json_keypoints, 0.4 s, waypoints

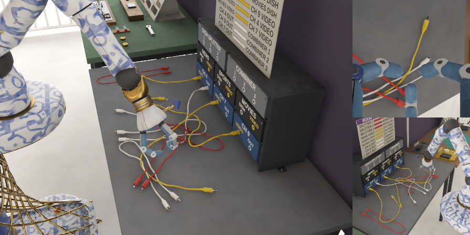R 515 -322 915, 31 -51 -80, -53 -79 30, 28, tips 0 -22 132, 19 11 133, -19 11 133. Base. Camera 318 -1067 1628, 23 76 -60, 96 -29 -1
{"arm": {"points": [477.8, -261.3, 1011.4, 527.4, -303.2, 907.7, 502.2, -341.2, 922.0], "thumb": [0.0, -21.7, 132.3], "index": [18.9, 11.1, 132.7], "middle": [-19.1, 11.1, 132.7]}, "base": [0.0, 0.0, 0.000]}

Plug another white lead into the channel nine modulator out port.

{"arm": {"points": [460.3, -329.3, 967.6, 502.0, -370.0, 860.0, 473.7, -405.9, 873.2], "thumb": [0.0, -21.2, 132.5], "index": [18.3, 10.6, 132.6], "middle": [-18.5, 10.8, 132.7]}}
